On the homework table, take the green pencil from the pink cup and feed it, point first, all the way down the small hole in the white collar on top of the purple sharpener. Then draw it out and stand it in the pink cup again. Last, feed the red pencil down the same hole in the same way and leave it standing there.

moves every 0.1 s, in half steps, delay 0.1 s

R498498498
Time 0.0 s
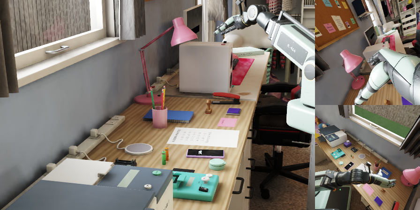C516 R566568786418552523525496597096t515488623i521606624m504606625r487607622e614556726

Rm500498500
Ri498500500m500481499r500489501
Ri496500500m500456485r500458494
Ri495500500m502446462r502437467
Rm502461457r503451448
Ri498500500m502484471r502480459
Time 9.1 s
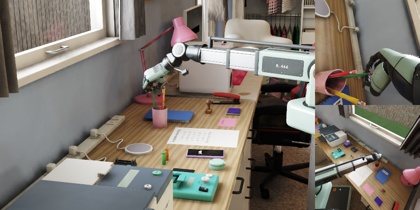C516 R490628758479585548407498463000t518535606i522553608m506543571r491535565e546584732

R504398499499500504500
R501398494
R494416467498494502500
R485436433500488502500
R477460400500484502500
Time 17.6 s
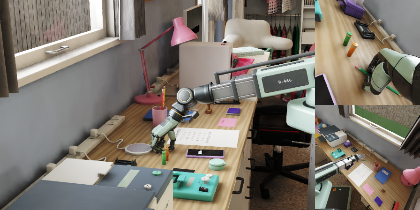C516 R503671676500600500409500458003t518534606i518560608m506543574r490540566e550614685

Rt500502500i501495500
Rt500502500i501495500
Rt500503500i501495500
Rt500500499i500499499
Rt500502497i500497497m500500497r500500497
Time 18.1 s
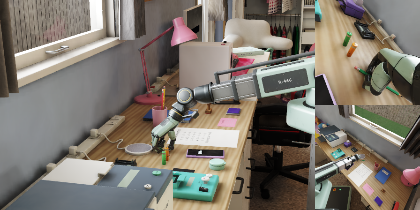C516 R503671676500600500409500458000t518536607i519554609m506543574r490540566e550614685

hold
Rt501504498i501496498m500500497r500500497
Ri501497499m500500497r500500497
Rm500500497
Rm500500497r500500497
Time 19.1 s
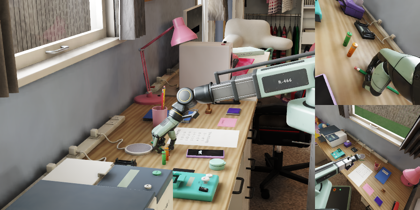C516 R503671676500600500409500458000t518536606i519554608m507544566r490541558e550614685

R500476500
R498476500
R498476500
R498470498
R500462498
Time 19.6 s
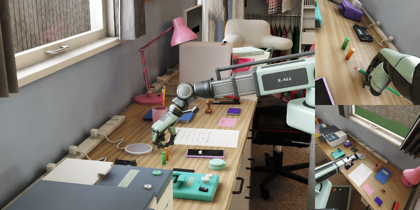C516 R503666676500600500409500458000t518536606i519554608m507545565r490541557e550610685

R500452498
R500450500
R498450500
R500458500
R500472500
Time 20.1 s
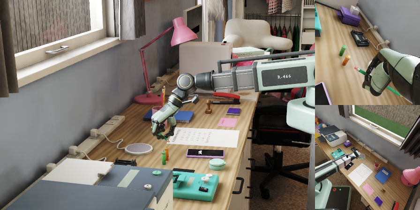C516 R503656676500600500409500458000t518536606i519554608m507545565r490541557e551602685

R500486500
hold
hold
hold
Rt500503499r500500502
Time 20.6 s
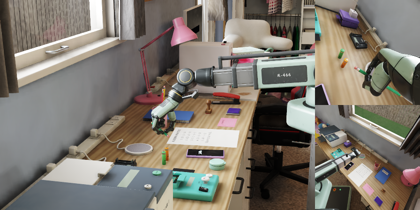C516 R503652676500600500409500458000t518536606i519554608m507545565r490541557e551599685

hold
hold
Rr500499501
hold
hold
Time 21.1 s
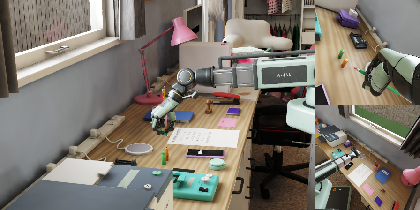C516 R503653676500600500409500458000t518536606i519553608m507545565r490541559e551599685

Rr500499500
hold
hold
R488486485494504501500
R474468469487508506500
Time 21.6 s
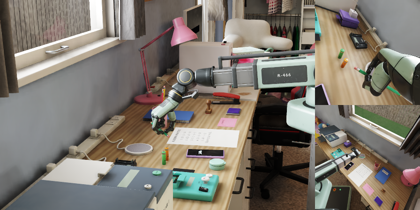C516 R503653676500600500409500458000t518536606i519553608m507545565r490540560e551599685

R454440446471512510500
R440418425459516513500
R430400410448518515500
R425394403439520512500
R424394399433520509500
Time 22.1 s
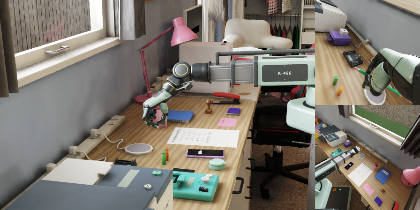C516 R493639663492597478406485469000t518536606i519553608m507545565r490540560e546593681

R424398397428518505500
R425406393423514500500
R423416389421512496500
R422432385418508493500
R420444382418508491500
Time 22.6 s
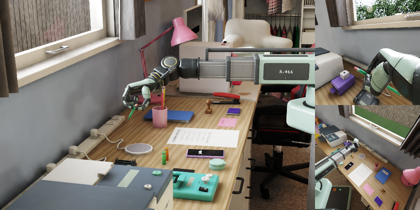C516 R476616638484572432404473494000t518536606i519553608m507545565r490540560e534589673

R419460378418506487500
R419476374419504482500
R423498373423502480500
R430512380430502477500
R445522402445502481500
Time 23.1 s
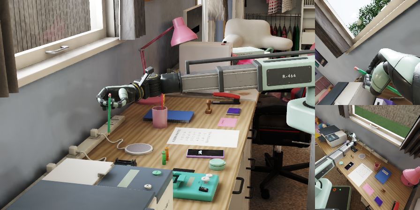C516 R458605609486521403402487511000t518536606i519553608m507545565r490540560e517599656

R463524432462502485500
R481518464
R492508485492502497500
hold
hold
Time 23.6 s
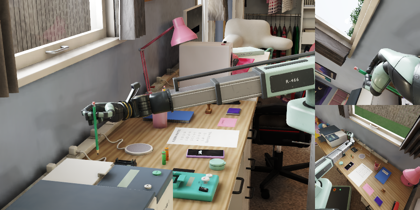C516 R450608594486495401401500514000t518536606i519553608m507545565r490540560e509610643

hold
R504500497498500500500
R507500493
R510502487494498501500
R512504484494498501500
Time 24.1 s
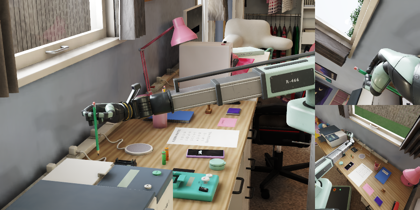C516 R451608594486494401401500514000t518536606i519554608m507545565r490540560e510611643

R510510487494500501500
R509514489496500503500
R503516494
R501516496
R500514500
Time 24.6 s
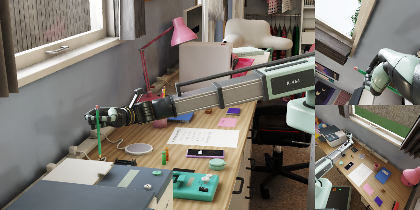C516 R453610591486490401401500514000t518536606i519554608m507545565r490540560e511614640

R500512500
R500508500
hold
hold
hold
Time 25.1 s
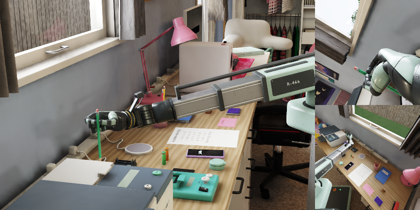C516 R453613591486490401401500514000t518536606i519554608m507545565r490540560e511617640

R498502500
R498508500
R498514500
R500518500
R500526500
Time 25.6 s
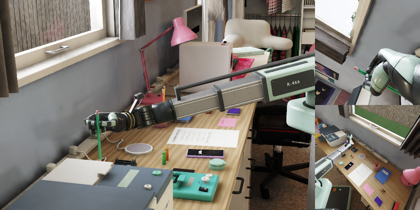C516 R453614591486490401401500514000t518536606i519554608m507545565r490540560e511618640

R500532498
R500534498
R500530498
R500522500
R500514500
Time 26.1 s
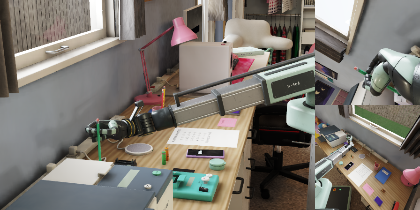C516 R453621591486490401401500514000t518536606i519554608m507545565r490540560e511623640

R500508500
hold
hold
hold
hold
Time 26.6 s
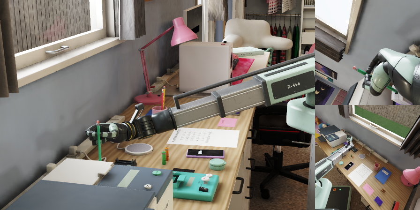C516 R453623591486490401401499514000t518536606i519553608m507545565r490540560e511625640

Rt500502499i501498499
Rt500500499i500500501
R500498500t500499500i500501500
Rt500499500
Rt500499500i500502499
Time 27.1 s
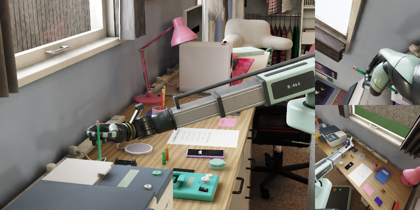C516 R453623591486490401401500514000t518535606i519554608m507545565r490540560e511625640

Rt500497500i499506500m500499503r500500502
Rt500493502i499509500m500499505r500500504
Rt499491501i498510500m500500506r500500505
Rt499493501i499508500m500500505
Rt499497499m500500504r500501502
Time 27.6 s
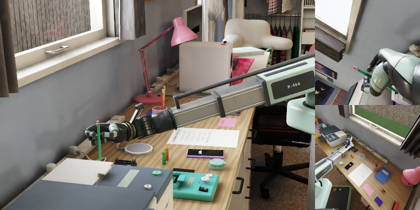C516 R453623591486490401401500514010t518529607i518563608m507544570r490539564e511625640

R498500500t500500499
hold
hold
hold
R500496500
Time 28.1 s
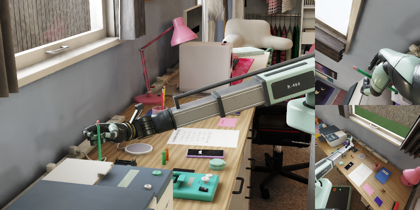C516 R453623591486490401401500514015t518526606i517568608m507544574r490540566e511625640

R500490500
R500478500
R500464498
R500452498509498505500
R500444498518494512500
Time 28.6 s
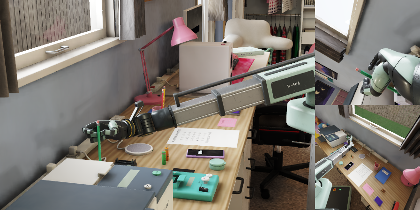C516 R453620591486490401401500514015t518526606i517568608m507544574r490540566e511622640

R498440500531490522500
R498438500545486532500
R498444500554484539500
R498452500556484541500
R498464500556484541500
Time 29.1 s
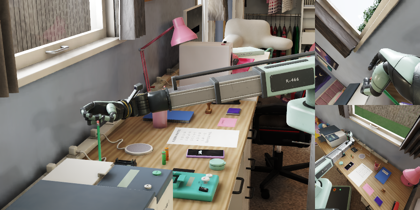C516 R453608591494514401402479503015t518526606i517568608m507544574r490540566e507607643

R498472500558482543500
R500480500558482543500
R500482498558482543500
R500482498556482543500
R499482496556482543500
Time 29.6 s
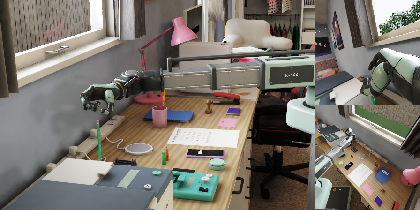C516 R453603591494554416415453475015t518526606i517568608m507544574r490540566e502591645

R500484498556482543500
R499484496558482541500
R499486496558482541500
R501488496558482541500
R501490496556482541500
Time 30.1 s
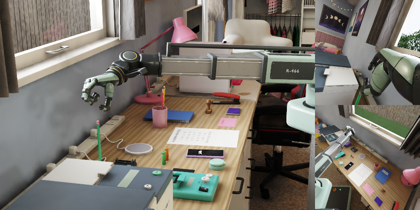C516 R452601592481582446439447441015t518526606i517568608m507544574r490540566e501577641

R503492496558482539500
R501494496558484539500
R501496496558484539500
R501498496555484537500
R501498496553486531500
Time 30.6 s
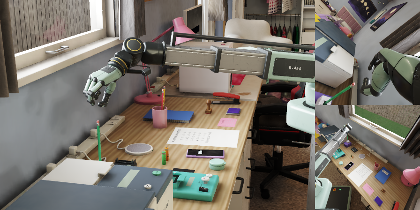C516 R452600592458589481464464414015t518526606i517568608m507544574r490540566e504567632

R503498496544490524500
R502500498531492518500
R500498500518496512500
R500498500
hold
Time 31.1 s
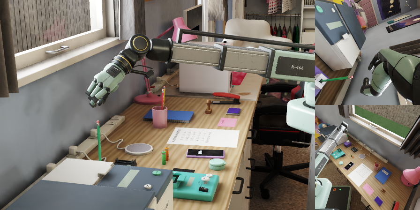C516 R452600592443582503476487404015t518526606i517568608m507544574r490540566e508564625

R500500500
hold
hold
R500504500500506500500
R500510500500514500500
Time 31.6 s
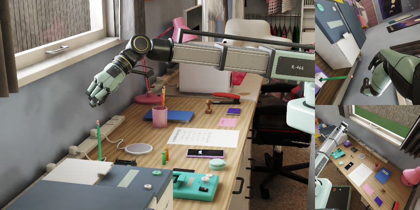C516 R452600592442581504476487404015t518526606i517568608m507544574r490540566e509564624

R500518500500528500500
R500528500500538500500
R502540500500540500500
R500550500502536500500
R500554500502522500500
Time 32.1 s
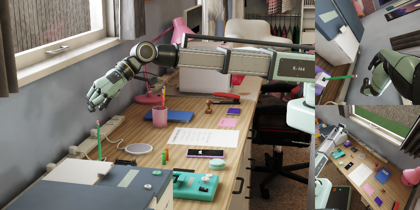C516 R452605593445582516456488411015t518526606i517568608m507544574r490540566e513568619

R500554500
R500544500500502500500
R500532500
hold
R500506500
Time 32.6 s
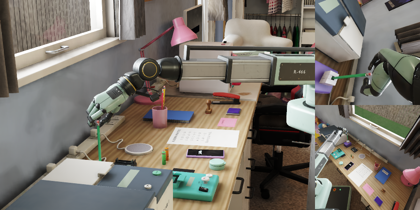C516 R452616593446582522448488416015t518526606i517568608m507544574r490540566e515577615

hold
hold
R500502500t500503500i500496500
Rt500505500i500495500
Ri501495500
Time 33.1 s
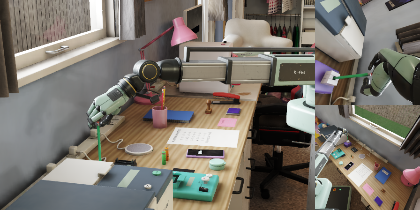C516 R452617593446582521448488416014t518527606i517567608m507544574r490540566e515578615

Ri501495500
R498502500i501495500
Rt500502500i500495500
Rt500503500i500495500
Rt500503500i500495500
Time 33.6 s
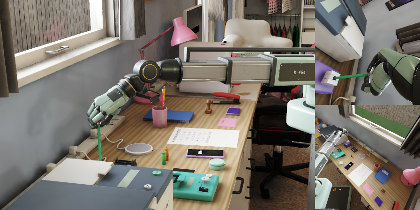C516 R452617593446582521448488416004t518532606i518559608m507544573r490540566e515578615

Rt500504500i501495500
Ri500497500
Rt500501499i500498498
Rt500504497i501494496m500500499r500500498
Rt501509495i502490494m500500497r500500497
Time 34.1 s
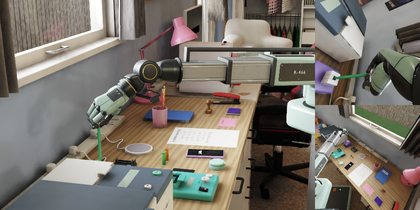C516 R452617593446582521448488416000t517535607i519555609m507543573r490540566e515578616

Rt501509495i502491494r500497499
Rr500497499
Rr500497499
Rr500497500
hold
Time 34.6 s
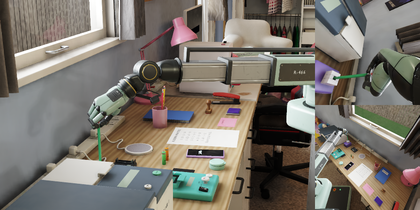C516 R452617593446582521448488416000t517535605i519553607m507544570r490537563e515578615

Rr500498502
hold
hold
hold
hold
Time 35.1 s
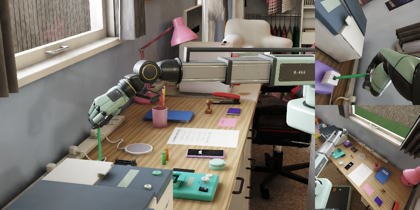C516 R452617593446582521448488416000t517535605i519553607m507544570r490534565e515578615

R500482500
R500462500
R500438500
R501428504
R506422527500504500500
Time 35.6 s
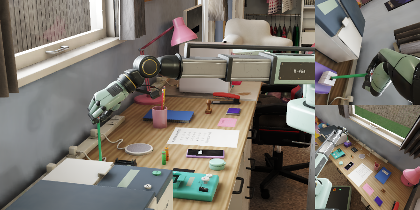C516 R452611593446582521448488415000t517535606i519553607m507544570r490534565e515574615

R512424559500508498500
R523446600502512498500
R531474631502514498500
R536496649502516498500
R537502655500518498500
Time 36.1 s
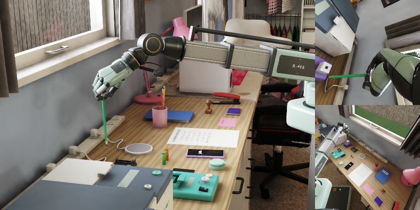C516 R456598609449582525443489419000t517535606i519553607m507544570r490534565e519562627

R537502655502518498500
R537502657502518498500
R537502655502518498500
R537502655502518498500
R537502655502518498500
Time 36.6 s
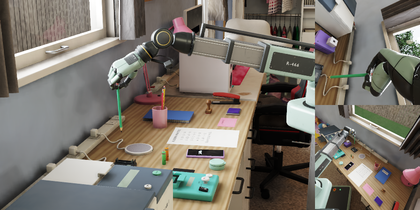C516 R464598644454583531432490427000t517535606i519553607m507544570r490534565e529562652

R537500655502518498500
R537502655504518497500
R536502653504518497500
R537502655502518498500
R537500655502518498500
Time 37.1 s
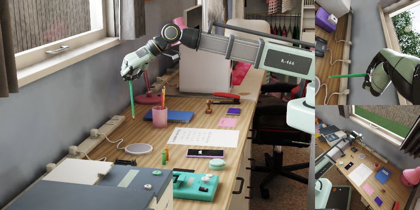C516 R473599679459583538423491437000t517535606i519553607m507544570r490534565e537562677

R536502653502518498500
R536502651504518497500
R533506641502516498500
R530506633502516498500
R528510621502514498500
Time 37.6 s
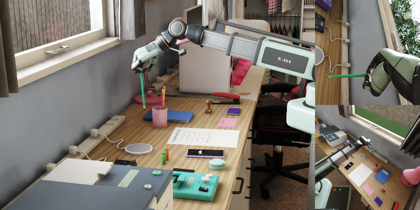C516 R481600714466583543415493447000t517535606i519553607m507544570r490534565e543563701

R527510611502514498500
R524512604502512498500
R524512602502512498500
R524512602502512498500
R523512598502512498500
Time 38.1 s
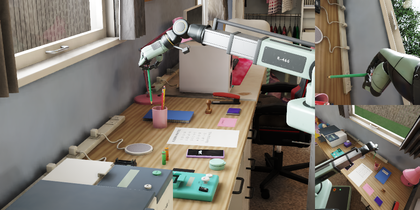C516 R488602740471584547410494456000t517535606i519553607m507544570r490534565e547564719

R519510582502510498500
R514506561502508498500
R508502533
R504500514
hold
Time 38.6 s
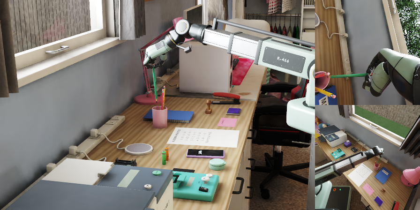C516 R492604758476584549408495462000t517535606i519553607m507544570r490534565e549565732

hold
hold
hold
hold
R497498496
